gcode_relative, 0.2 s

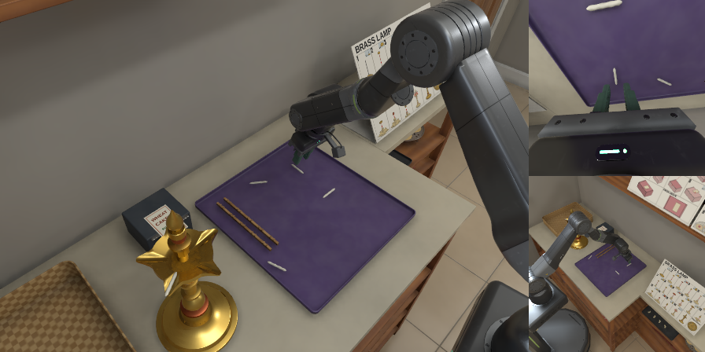R 691 -213 64, 29 -6 -96, 20 98 0, 24. Base. Camera 265 489 835, 43 -54 -72, -78 -63 1

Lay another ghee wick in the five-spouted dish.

G91 G1 X2.0 Y-3.5 Z-1.6 A-0.1 B0.2 C0.2 S23.9
